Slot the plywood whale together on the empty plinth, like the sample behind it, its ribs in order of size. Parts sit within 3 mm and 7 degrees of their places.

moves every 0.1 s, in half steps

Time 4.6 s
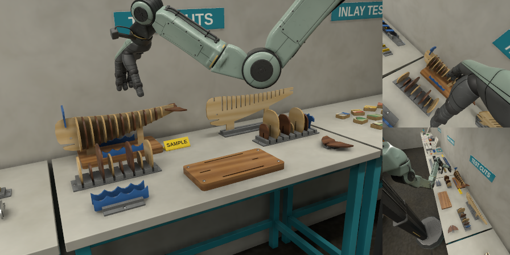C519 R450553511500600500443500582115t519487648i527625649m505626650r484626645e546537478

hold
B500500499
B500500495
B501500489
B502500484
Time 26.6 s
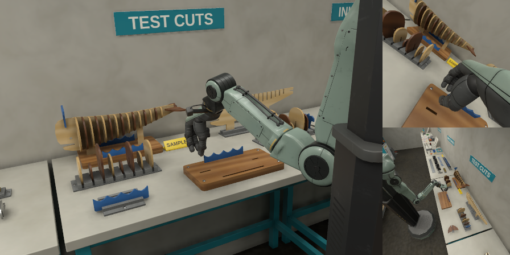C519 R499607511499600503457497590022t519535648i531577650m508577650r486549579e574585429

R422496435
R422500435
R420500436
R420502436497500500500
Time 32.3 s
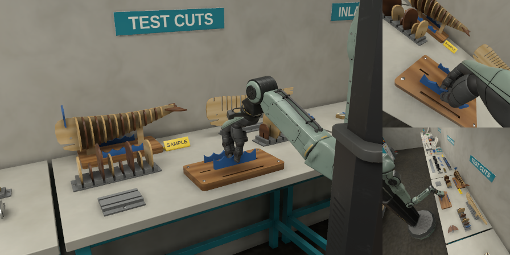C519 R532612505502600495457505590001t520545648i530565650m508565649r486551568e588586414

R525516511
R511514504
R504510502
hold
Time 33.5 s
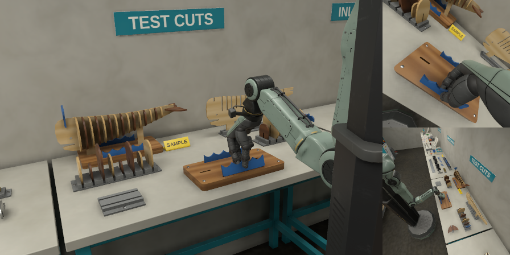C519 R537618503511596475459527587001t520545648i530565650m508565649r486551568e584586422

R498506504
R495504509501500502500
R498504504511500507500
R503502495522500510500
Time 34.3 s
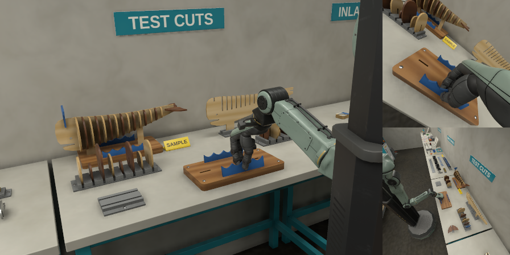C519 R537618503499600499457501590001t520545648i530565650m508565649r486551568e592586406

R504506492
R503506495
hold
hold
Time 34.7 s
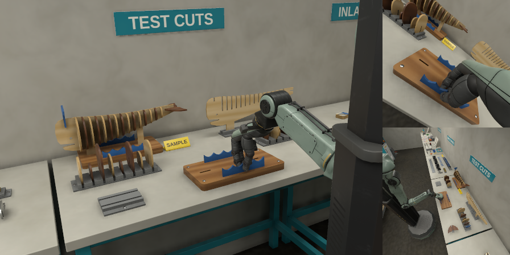C519 R538619502499600502457498590001t520545648i530565650m508565649r486552568e594585402

hold
R502504499
R502506499
R502510499
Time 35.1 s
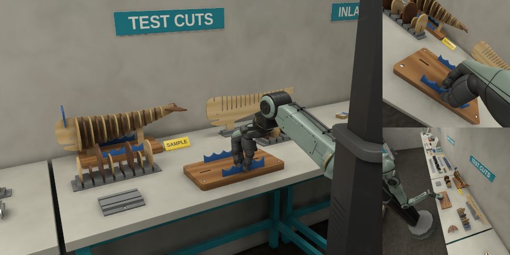C519 R538619502499600502457498590001t520545648i530565650m508565649r486552568e594585402

R502514499
R500512500
hold
hold
R499512498
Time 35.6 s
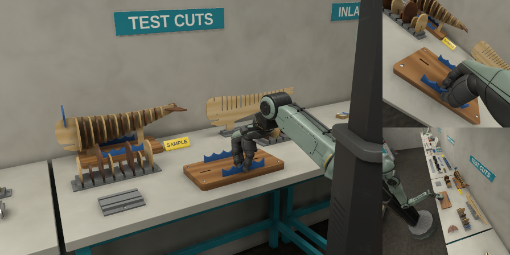C519 R538620502498600502457498590001t519545648i530565650m508565649r486552568e594585402

R497512497
R499514498
R499516498
R500518500
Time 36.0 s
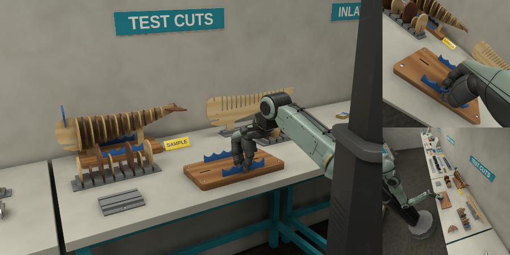C519 R537620502498600502458498590001t519545648i530565650m508565649r486552568e594585402

hold
hold
Rt501508498i499496499m500496499
R502516499t500499500i500499500m500499500
R502514499i500501500m500501500
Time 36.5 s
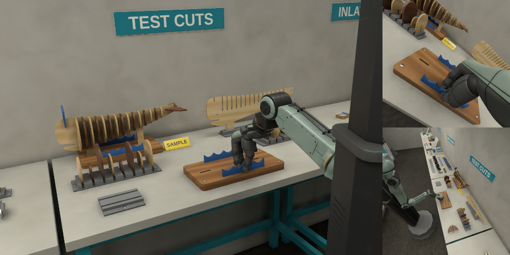C519 R537620502498600502457498590002t519544648i530565650m508565650r486552568e594585402

R502510499t500499500
R500504497t500499500i500502500m500501499
R500492500t500498500m500501499
R502470509t500494501i500506500m500505500r500500501
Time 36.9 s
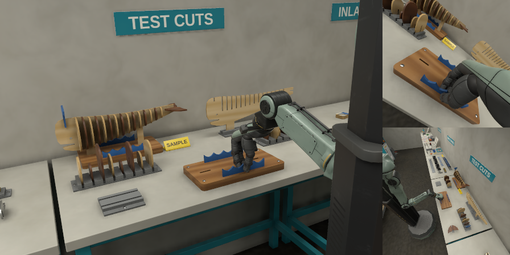C519 R538618502499600501457498590006t519542648i530567650m508567649r486552568e594585402

R504448520t500491500i500511499m500510500r500498505
R508438543502500499500t500492501i500509500r500499506
R510438568502500496500t500495500r500499506
R512446583500500494500t500500501m500501501r500499506
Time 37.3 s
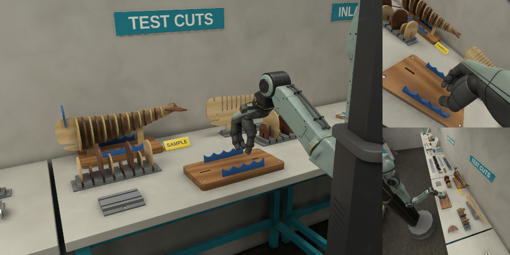C519 R540605514500600503457498590024t519534649i530577650m508577649r486550574e588586413

R515454589500500494500t500502500r500499505
R516460594503500495500r500499504
R516466594503500495500
R516468597504500492500
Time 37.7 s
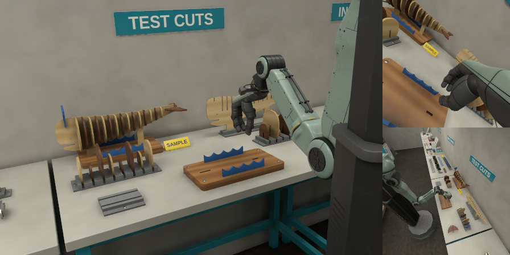C519 R544597535505600504457499590022t519536649i530577650m508576650r486549579e581585434

R516472597504500492500
R516474597505500493500
R516474597505502493500
R516472597505502493500
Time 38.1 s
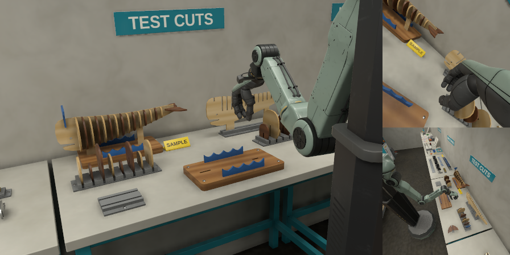C519 R547591556510599505458499591022t519536649i530577650m508576650r486549579e577579454

R516472597505500493500
R516474597505500493500
R516474597504500492500
R517474598505500493500
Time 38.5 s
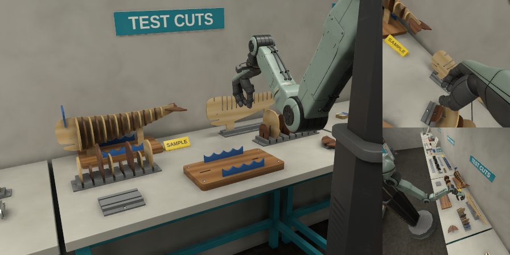C519 R551585578516598507457501590022t519536649i530577650m508576650r486549579e575569472

R515476599506500492500
R514478598505500493500
R513480596506502495500
R513484593506502495500
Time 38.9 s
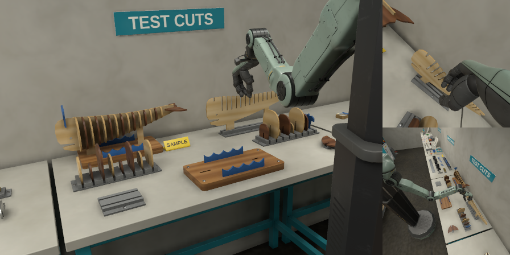C519 R555580600521597509458501591022t519536649i530577650m508576650r486549579e574555488

R509490589505500496500
R506498579503500497500
R502506568503500497500
R500510552
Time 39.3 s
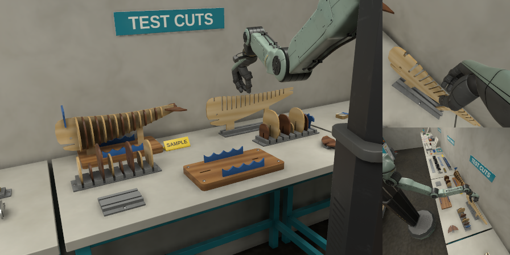C519 R557580617523597509458501591022t519536649i530577650m508576650r486549579e574539501

R497512534
R497512518
R496510508
R497508503
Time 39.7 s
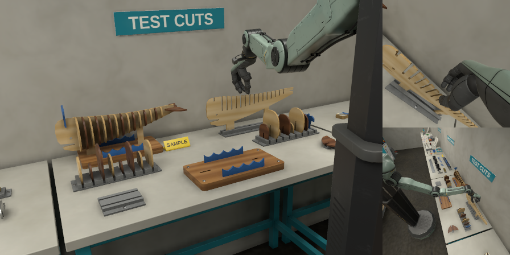C519 R556582621523597510458501591022t519536649i530577650m508576650r486549579e573533505

hold
hold
hold
R502532499t500502500i500498500m500498500
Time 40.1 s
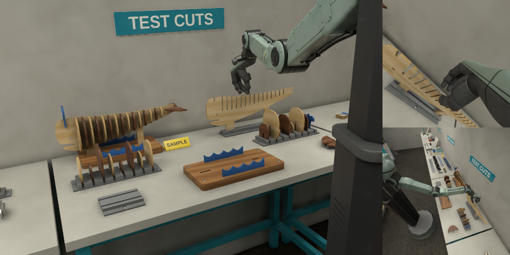C519 R556582621523597511458500591022t519536649i530577650m508576650r486549579e573533505

R502562499502500499500t500505500i500495500m500495500
R500564500i500495500m500495500
R498550501t500505500i500494500m500495500
R500530500t500504500i500494500m500495500
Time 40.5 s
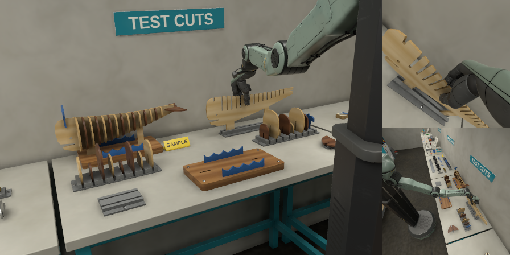C519 R556595621524597511458500591010t519541649i531571650m508570650r486549579e573534504

R502516499t500504500i500494500m500495500
Rt500504500i500494500m500495500
Rt500505500i500494500m500494500
Rt500504499i500498499m500498499
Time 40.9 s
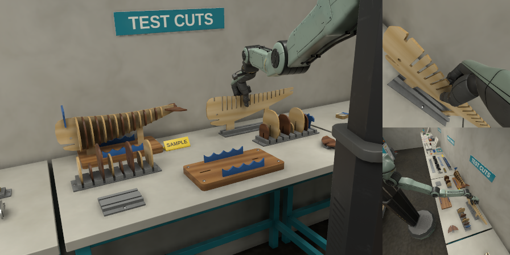C519 R556596621524596511458500591003t519543650i531565651m508565651r486549579e573534504

Rt501512496i499495497m500496497r500500497
Rt502520492i498492496m499493495
Rt502520492i498491496m499492495r500500496
Rt502520493i497489496m499490495r500500497
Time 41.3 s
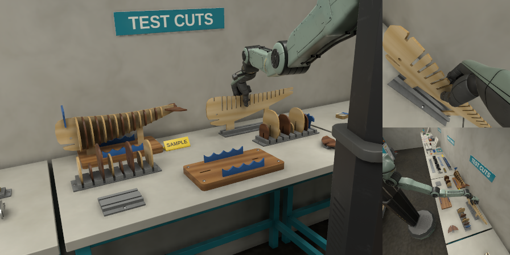C519 R556597621524597511458500591000t519546648i531565650m508566649r487549576e573534504

Rr500500497
Rr500500497
Rr500501497
R500496500
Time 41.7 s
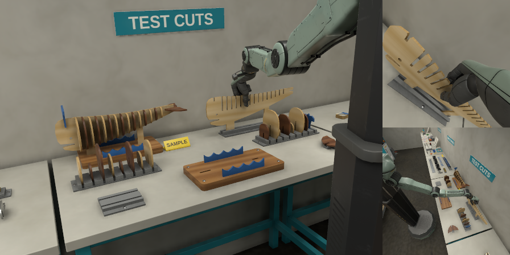C519 R556597621524597511458500591000t519546648i530565650m508565650r486549572e573534504

R500490500r500501497
R500482500
R500474500r500501497
R498466491
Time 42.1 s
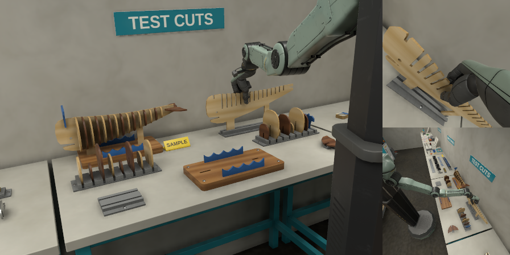C519 R556592621524597511458500591000t519546648i530565650m508565649r486550568e573535504

R494456477
R490448464
R490444454501500502500
R488442448501500502500
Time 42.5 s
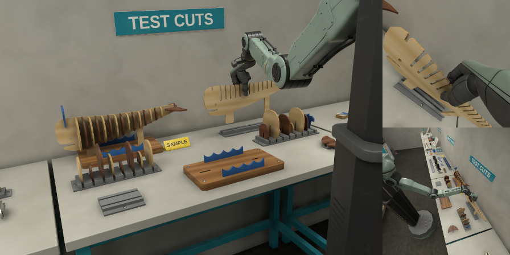C519 R554581612523597513458498591000t519546648i530565650m508565649r486551568e573544498

R484440443501500502500
R481438437503500500500
R481442427503500500500
R479446419503500503500
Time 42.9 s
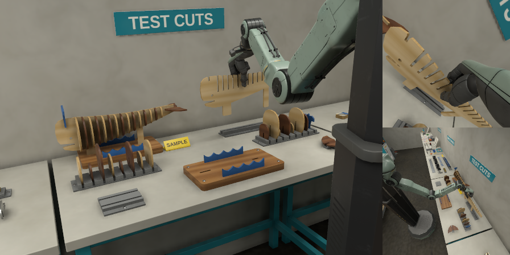C519 R550568598522596516458494590000t519546648i530565650m508565649r486551568e571553490

R475452414503500503500
R474460407504500502500
R472472401504500502500
R469486398504500502500
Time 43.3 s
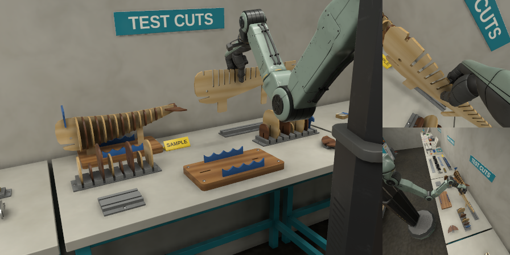C519 R544560577519596521458489590000t519546648i530565650m508565649r486551568e569563479

R468500396503500503500
R469514398503500503500
R471524399505500503500
R469532401505500503500
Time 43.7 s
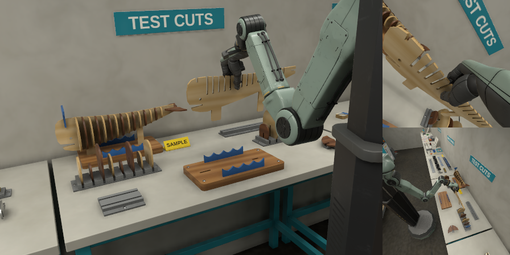C519 R537564555517595526458483589000t519546648i530565650m508565649r486551568e568573462

R470536402504500502500
R470538402504500502500
R472540404505500503500
R473544402504500502500
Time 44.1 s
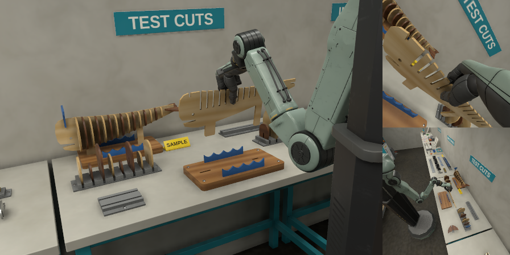C519 R531572533515594530459478588000t519546648i530565650m508565649r486551568e572582441

R477546404504500502500
R480548407503500503500
R485550413503500503500
R492548425
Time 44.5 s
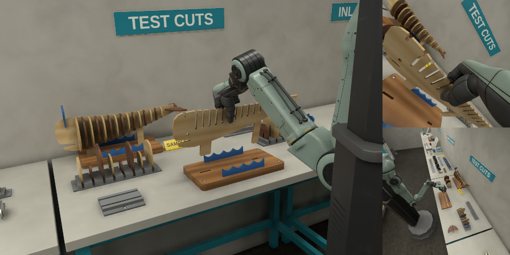C519 R527583514513593533459475588000t519546648i530565650m508565649r486551568e582586421

R498542442501500502500
R502530465
R502520480
R502512490
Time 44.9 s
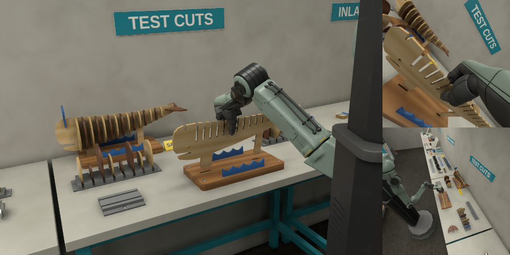C519 R527589506513593534460474588000t519546648i530565650m508565649r486551568e591586413

R502506496
hold
hold
R499508498501498502500
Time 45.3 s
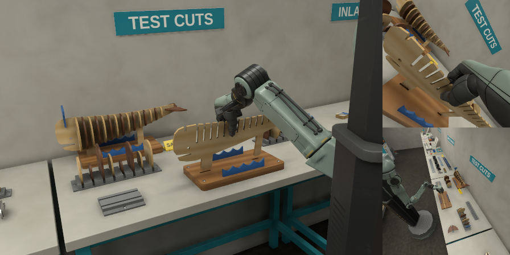C519 R527590506513593534459474588000t519546648i530565650m508565649r486551568e591586412

R499514498504498505500
R502512499504498505500
R502508499
R502508499
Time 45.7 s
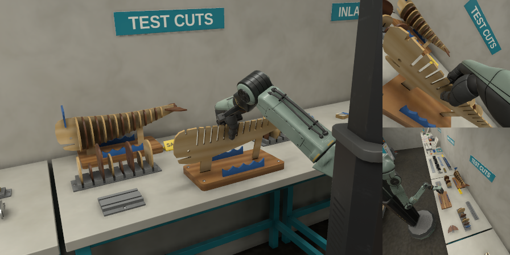C519 R527593506510593536459471586000t519546648i530565650m508565649r486551568e594586409

R500508497
R504506492
R505504488
R500502503491500495500
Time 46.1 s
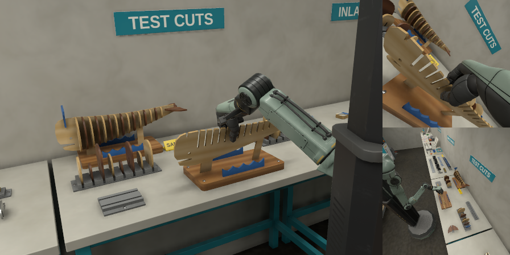C519 R528594504511593535459472587000t519546649i530565650m508565649r486551568e596586408

R490498522481500490500t503520493m499491497r500501499
R483496533474500488500
R484498534474500488500
R488502529479500491500
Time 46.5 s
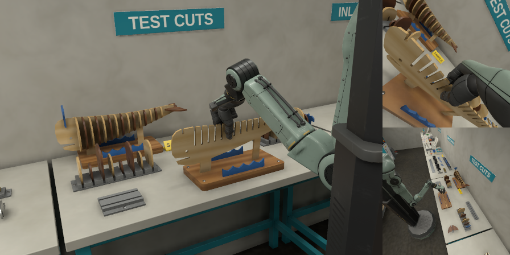C519 R525593510519597518457491590000t519546649i530565650m508565650r486552567e583586420

R491502521486500493500
R493502514
R496502508
R498502504500500500500
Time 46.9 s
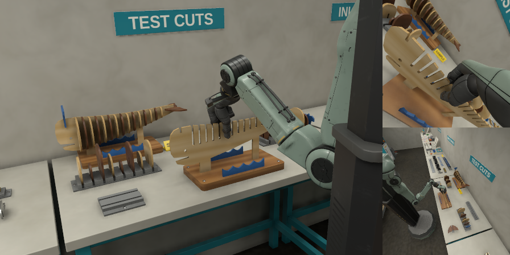C519 R524594513521597514457496590000t519546649i530565650m508565650r486552567e577585426

hold
hold
R500504500
R500508500
R500514500
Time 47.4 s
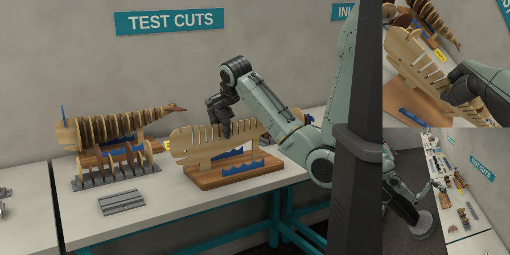C519 R524594513521597514457496590000t519546649i530565650m508565650r486552567e578585426

R500518500
R502518499
R503512500
hold
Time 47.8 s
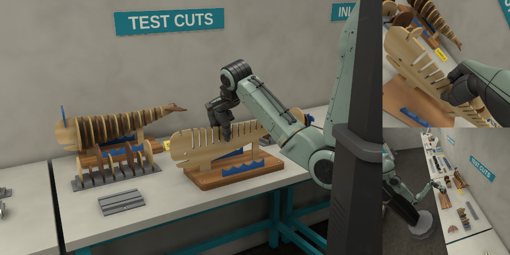C519 R524597513521597514457496590000t519546649i530565650m508565650r486552567e579586425

R500508500
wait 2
Rt503515495i499492497m500493497
R502506499t501505499i500497499m500498499
R502504499t500499500i500501500m500501500
R500500500
